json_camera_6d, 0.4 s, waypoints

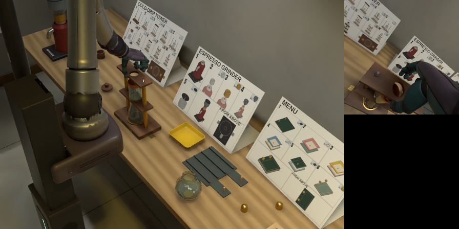R -156 -178 1883, 1 75 66, 81 -40 44, 65, tips 15 7 124, 24 86 125, 6 87 125, -10 40 63, -22 40 56. Base. Camera 1377, 0 -76 -65
{"arm": {"position": [-0.156, -0.178, 1.883], "rotation": [-0.593, -0.527, 0.609, 0.805, -0.395, 0.442], "gripper": 0.065, "thumb": [0.015, 0.007, 0.124], "index": [0.024, 0.086, 0.125], "middle": [0.006, 0.087, 0.125], "ring": [-0.010, 0.040, 0.063], "little": [-0.022, 0.040, 0.056]}, "base": [0.000, 0.000, 0.000]}

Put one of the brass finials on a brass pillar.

{"arm": {"position": [-0.152, -0.236, 1.803], "rotation": [-0.571, -0.538, 0.620, 0.821, -0.382, 0.424], "gripper": 0.065, "thumb": [0.015, 0.007, 0.124], "index": [0.023, 0.087, 0.125], "middle": [0.006, 0.087, 0.125], "ring": [-0.010, 0.041, 0.066], "little": [-0.022, 0.040, 0.059]}, "base": [0.000, 0.000, 0.000]}
